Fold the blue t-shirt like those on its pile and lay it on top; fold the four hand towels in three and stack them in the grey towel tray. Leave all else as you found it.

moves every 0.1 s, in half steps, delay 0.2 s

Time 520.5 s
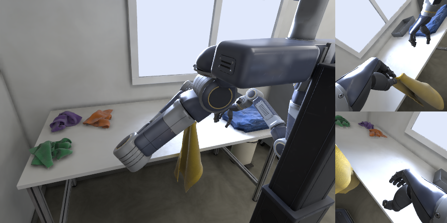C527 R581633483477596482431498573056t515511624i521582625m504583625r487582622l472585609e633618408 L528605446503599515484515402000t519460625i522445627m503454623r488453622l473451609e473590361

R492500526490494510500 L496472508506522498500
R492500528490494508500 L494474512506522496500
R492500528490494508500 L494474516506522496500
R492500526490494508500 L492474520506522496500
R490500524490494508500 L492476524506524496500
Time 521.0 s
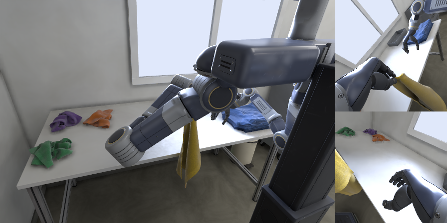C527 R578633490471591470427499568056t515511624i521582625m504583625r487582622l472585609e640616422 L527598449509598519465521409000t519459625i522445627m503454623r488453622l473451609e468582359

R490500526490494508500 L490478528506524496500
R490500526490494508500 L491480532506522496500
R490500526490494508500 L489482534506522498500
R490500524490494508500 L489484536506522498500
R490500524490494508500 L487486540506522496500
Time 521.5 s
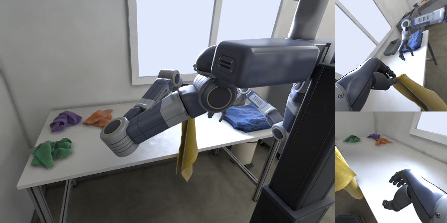C527 R574633497467585459423500564056t515511624i521582625m504583625r487582622l472585609e642612435 L524592458516596521447527420000t519459625i522445627m503454623r488453622l473451609e464578365

R488500524490494508500 L487488542506524496500e495494540
R486500522492494508500 L487490542508522498500e497494542
R488500520492496506500 L489492540508518498500e501498540
R492500516494496506500 L491496532504514498500
R494498510496496504500 L494498522502512498500
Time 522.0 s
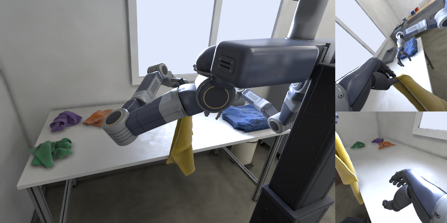C527 R571633504463578450419500559056t515511624i521582625m504583625r487582622l472585609e641607445 L521589470524594523433533434000t519459625i522444627m503454623r488453622l473451609e463576375

L498498510
R500498498 L500500500502502500500
hold
hold
hold
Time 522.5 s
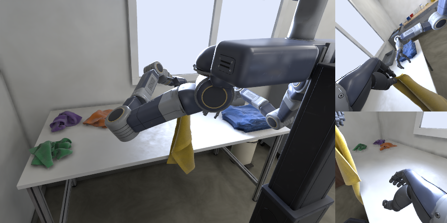C527 R570633505463577448418500558056t515511624i521582625m504583625r487582622l472585609e641605448 L520589473526594523430535438000t519459625i522444627m503454623r488453622l473451609e464577379

hold
R502502500
hold
hold
R502498498
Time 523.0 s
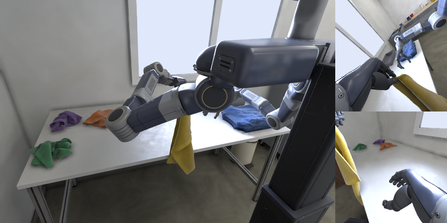C527 R570633505463577448418500558056t515511624i521582625m504583625r487582622l472585609e640605448 L520589473526594523430535438000t519459625i522444627m503454623r488453622l473451609e464577379

hold
hold
hold
hold
hold
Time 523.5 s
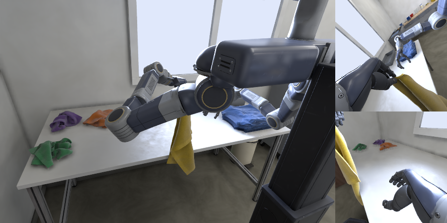C527 R570633505463577448418500558056t515511624i521582625m504583625r487582622l472585609e641605448 L520589473526594523430535438000t519459625i522444627m503454623r488453622l473451609e464577378

hold
hold
hold
hold
hold
hold
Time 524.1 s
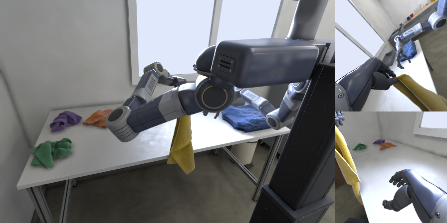C527 R570633505463577448418500558056t515511624i521582625m504583625r487582622l472585609e641605448 L520589473526594523430535438000t519459625i522444627m503454623r488453622l473451609e464577378

R486496492498498500500t500505500i500495500m500495500r500495500l500495500e500494508
R468492487496496500500
R452490481496494498500i500498500m500499500
R442490475496492498500t501517497i500492499m500496499
R438490471494490498500t500505500i500497500m500498500
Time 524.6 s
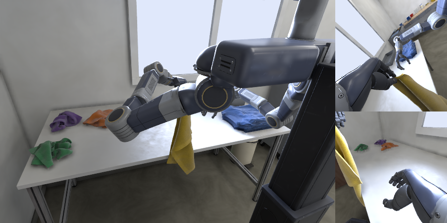C527 R564632503465576445417502556048t515516625i521578625m504579625r487578622l472580609e639604450 L520589473526594523430535438000t519459625i522444627m503454623r488453622l473451609e464577378

R439490469494490498500t499496500i500501500m500499500
R443492467494490498500
R447496467494490498500
R453496469494490498500
R459498469494490498500
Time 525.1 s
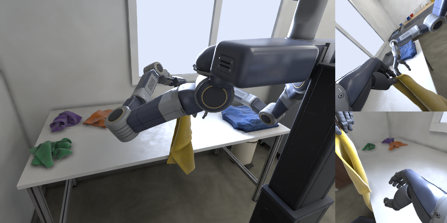C527 R547630495472573437412507547045t515517624i521577625m504577625r487578622l472580609e631602454 L520589473526594523430535438000t519459625i522444627m503454623r488453622l473451609e464577378

R467500467494490498500
R473504464494488498500
R481516460494488496500e488496506
R489524456496488496500e494500500
R497524460496490496500
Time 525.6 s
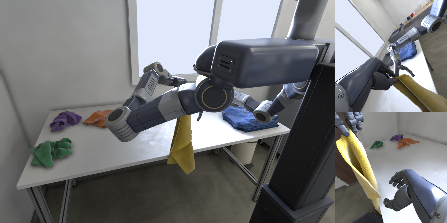C527 R539631485482570431408512536046t514516624i521577625m504577625r487578622l472580609e626600456 L519589473526594523430535438000t519459625i522444627m503454623r488453622l473451609e464577378

R502520470496494496500
R502512484
R502504494500498500500
hold
hold
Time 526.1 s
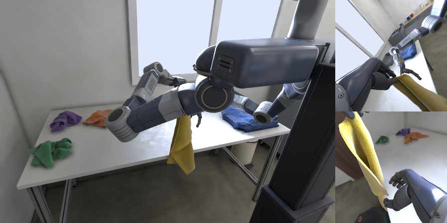C527 R538636478488568428406515531046t514516624i521577625m504577625r487578622l472580609e625601455 L520589473526594523430535438000t519459625i522444627m503454623r488453622l473451609e464577378

hold
hold
R502496498
hold
hold
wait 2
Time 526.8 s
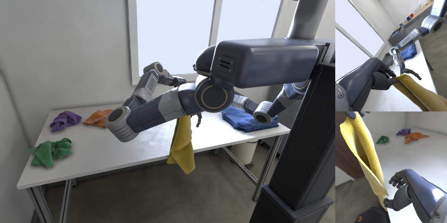C527 R538636479488568428406515531046t514516624i521577625m504577625r487578622l472580609e625601455 L520589473526594523430535438000t519459625i522444627m503454623r488453622l473451609e464577378

hold
R502502492
R500508484
R498512478
R498514472
R498516470502500502500
R498518470
R498514476
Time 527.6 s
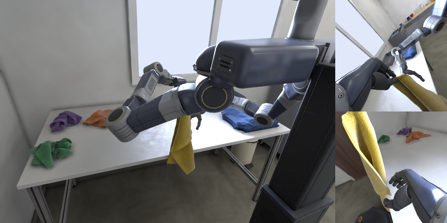C527 R537639474488569428406515531046t514516624i521577625m504577625r487578622l472580609e626604450 L520589473526594523430535438000t519459625i522444627m503454623r488453622l473451609e464577378

R500508482
R502504490 L502498500
hold
hold
hold
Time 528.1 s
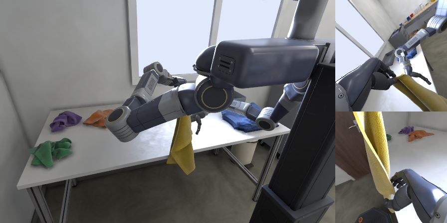C527 R537642469487569429406514531046t514516624i521577625m504577625r487578622l472580609e627606448 L519589473526594523430535438000t519459625i522444627m503454623r488453622l473451609e464577379

hold
hold
hold
hold
hold
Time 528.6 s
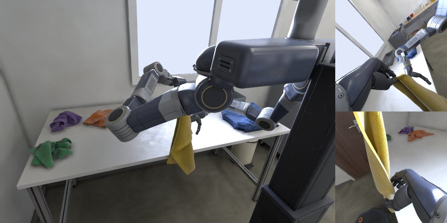C527 R537642469487569429406514531046t515516624i521577625m504577625r487577622l472580609e627606448 L519589473526594523430535438000t519459625i522444627m503454623r488453622l473451609e464577379

Rt501504500i500496500m500496500r500496500l500495500
Rt501505500i500495500r500495500l500494500
Ri500495500m500495500r500495500l500494500
Rt500504500i500495500m500495500r500495500l500494500
Rt500503500i500495500m500496500r500494500l500494500
Rt500503500i500495500m500496500r500495500l500495500
Rt500503500i500495500m500496500r500494500l500495500
Rt500503500i500495500m500496500r500494500l500495500
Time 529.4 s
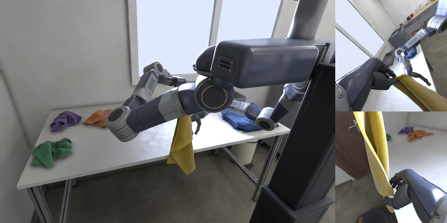C527 R537642469487569429406514531031t515523624i521569625m504569625r487568622l472569609e627606448 L519589473526594523430535438000t519459625i522444627m503454623r488453622l473451609e464577379

Rt500504500i500495500m500496500r500494500l500495500
Rt500504500i500495500m500495500r500494500l501495500
Rt500504500i500495500m500495500r500494500l501495500
Rt500504500i500495500m500495500r500494500l500495500
Rt500504500i500495500m500495500r500494500l500495500
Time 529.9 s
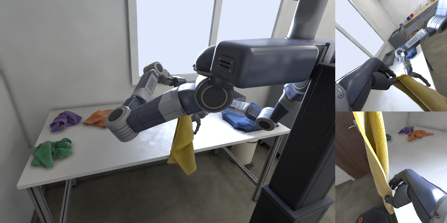C527 R537642469487569429406514531019t515528624i521561625m504562625r487559622l472561609e627606448 L519589473526594523430535438000t519459625i522444627m503454623r488453622l473451609e464577379

Rt500504500i500494500m500495500r500494500l500495500
Rt499504500i500494500m500495500r500494500l500495500
Rt499505500i500494499m500495500r500494499l500495500
Rt500505500i500494499m500495500l500495500
Rt500505500i500495499m500495500
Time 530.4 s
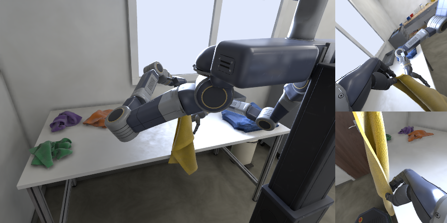C527 R537642469487569429406514531005t515534624i521553626m504555625r487550622l472553609e627606448 L519589473526594523430535438000t519459625i522444627m503454623r488453622l473451609e464577379

Rt500506500m500495500
Rt500505499i500497499m500497499
Rt502521493i498488495m501494497
Rt504536483i497479490m501490494
Rt506547473i497473486m501486492
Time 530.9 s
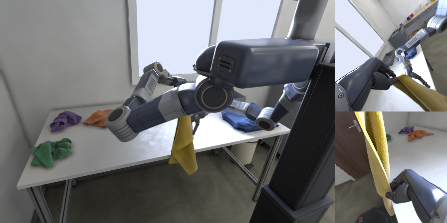C527 R537642469487569429406514531001t515535626i522551626m504550626r487547621l472549609e627606448 L519589473526594523430535438000t519459625i522444627m503454623r488453622l473451609e464577379

hold
hold
hold
hold
Rm500486492
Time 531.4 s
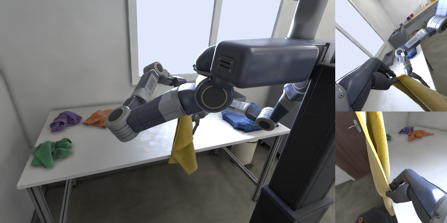C527 R537642469487569429406514531000t516538625i521550626m505550626r487547621l472549609e627606448 L519589473526594523430535438000t519459625i522444627m503454623r488453622l473451609e464577379

hold
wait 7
R512498498504504498500 L502504494498496502500
R526498500510506498500 L504510488496490502500
R538496499514508498500 L506514484496484502500
R546496497518512496500 L506520482496480504500
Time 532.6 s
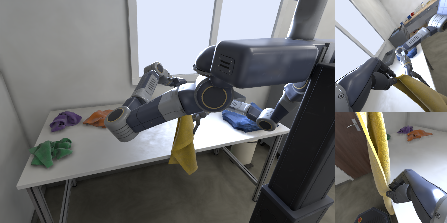C527 R539642470486572432407514534000t516538625i521550626m504549625r487547621l472549609e629608445 L519590472524594522432533435000t519459625i522444627m503454623r488453622l473451609e464577377

R550496497520512494500 L506528478494478506500
R552494499520514494500 L506530476492476506500e498498474
R552494499522514494500 L508532478492476506500e498498478
R550494497522514494500 L508532478494476506500e504506480
R548494497522512496500 L510534478494476504500e508512482
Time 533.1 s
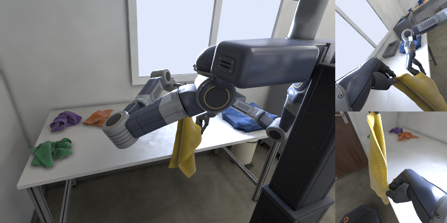C527 R552641470482584448413511548000t516538625i521550626m504548625r487547621l472549609e636614430 L520598467515597521446526420000t519459625i522444627m503454623r488453622l473451609e464577370

R546492495522512494500 L510534478494476504500
R542492495520514492500 L510536478492476504500
R540492495520514492500 L510536478492474504500
R538490495520514490500 L510538478490474504500
R536488495518516488500 L512540478490476504500
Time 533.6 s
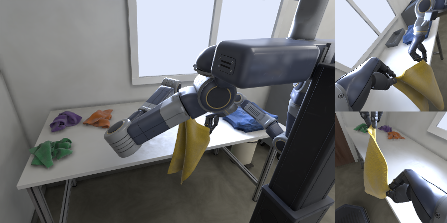C527 R564640470482593469420505560000t515539625i521550626m504548625r487547621l472549609e634618411 L522608461507598517466519408000t519459625i523444627m503454623r488453622l473451609e467583365

R536486495518516488500 L512542478492476502500
R534484495518514488500 L512544478492476502500
R532480493518514488500 L514544478490478502500
R530480492518516488500 L514546478490478502500
R528480494518514488500 L512546480492478502500
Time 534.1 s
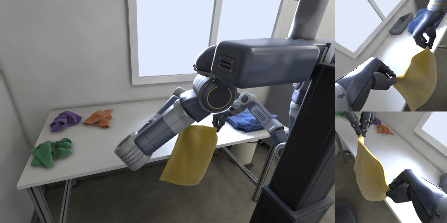C527 R574636470489599488431501572000t515539625i521550625m504548625r487547621l472549609e628617395 L525620455503600509487510401000t518459625i523445627m503454623r488453622l473451609e476593363

R526480494516512488500 L514540482492478502500
R518484494512510492500e485490468 L512532484494484502500
R512488494508508494500 L510524488496488502500
R508492498506504496500 L504514494
L502504498
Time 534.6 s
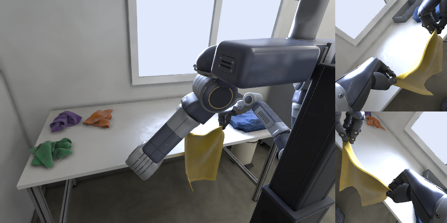C527 R580632469498600501439498579000t515539625i521550626m504548625r487547621l472549609e624614385 L528631450500600503504503400000t518459625i523445627m503454623r488453622l473451609e483600361

hold
L502498498
hold
hold
hold
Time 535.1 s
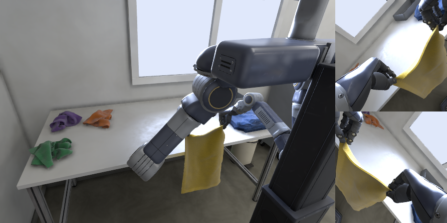C527 R580631469499600503439497579000t515539625i521550626m504548625r487547621l472549609e624614384 L528631450500600503505503400000t518459625i523445627m503454623r488453622l473451609e483600361

hold
hold
hold
hold
hold
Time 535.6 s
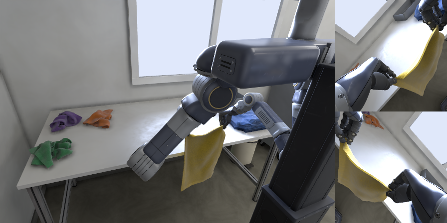C527 R580631469499600503439497579000t515539625i521550626m504548625r487547621l472549609e624614384 L528631450500600503505503400000t518459625i523445627m503454623r488453622l473451609e483600361

hold
hold
hold
hold
hold
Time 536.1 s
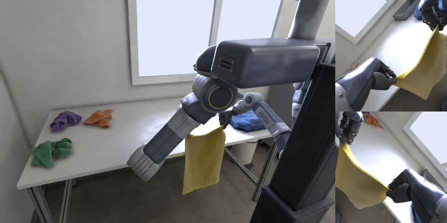C527 R580631469499600503439497579000t515539625i521550626m504548625r487547621l472549609e624614384 L528631450500600503505503400000t518459625i523445627m503454623r488453622l473451609e483600361

hold
hold
hold
hold
hold
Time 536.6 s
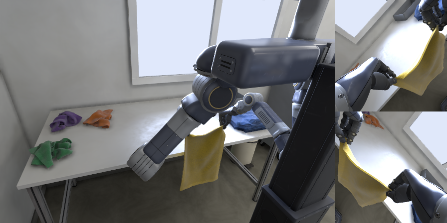C527 R580632469499600503439497579000t515539625i521550626m504548625r487547621l472549609e624614384 L528631450500600503505503400000t518459625i523445627m503454623r488453622l473451609e483600361

hold
hold
hold
hold
hold
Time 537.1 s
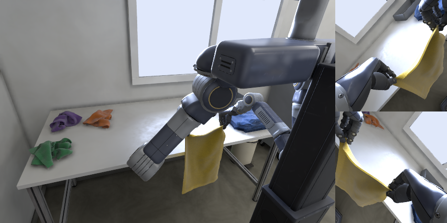C527 R580632469499600503439497579000t515539625i521550626m504548625r487547621l472549609e624614384 L528631450500600503505503400000t518459625i523445627m503454623r488453622l473451609e483600361

hold
hold
hold
hold
hold
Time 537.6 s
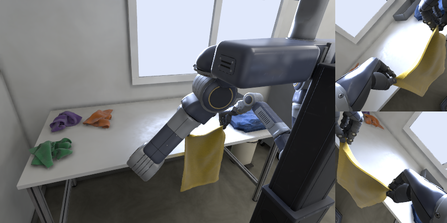C527 R580632469499600503439497579000t515539625i521550626m504548625r487547621l472549609e624614384 L528631450500600503505503400000t518459625i523445627m503454623r488453622l473451609e483600361

hold
hold
hold
hold
hold
